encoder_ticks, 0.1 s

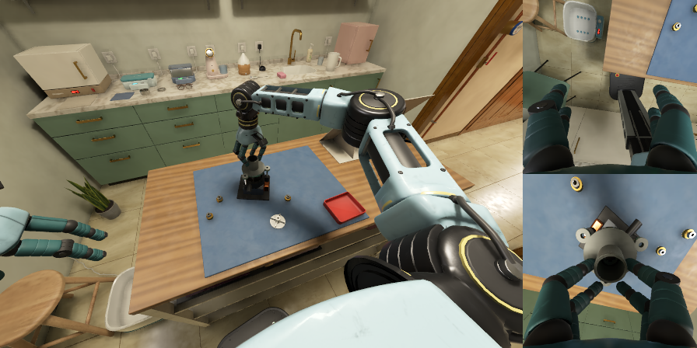R joints 100 38 -103 74 -81 85 117, 567 -231 163, 0 0 -100, -14 99 0, 35, tips 19 -25 131, 19 27 131, -19 17 130, -19 -18 130. L joints 130 63 -104 126 -63 98 -27, 352 213 296, 0 0 -100, 0 -100 0, 112, tips 19 66 131, 19 -66 131, -19 -66 131, -19 66 131. Torso joints 744. Base. Head -28 47. Camera 125 -38 585, 60 -33 -73, -47 -88 0
3183,2481,874,2896,1131,3017,3382,35,19,-25,131,19,27,131,-19,17,130,-19,-18,130,3527,2764,869,3480,1336,3159,1737,112,19,66,131,19,-66,131,-19,-66,131,-19,66,131,744,0,0,2048,1726,2577

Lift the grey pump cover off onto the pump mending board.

3185,2479,876,2893,1133,3022,3382,20,19,-17,130,19,15,128,-19,15,129,-19,-16,129,3527,2764,869,3480,1336,3159,1737,112,19,66,131,19,-66,131,-19,-66,131,-19,66,131,744,0,0,2048,1728,2578
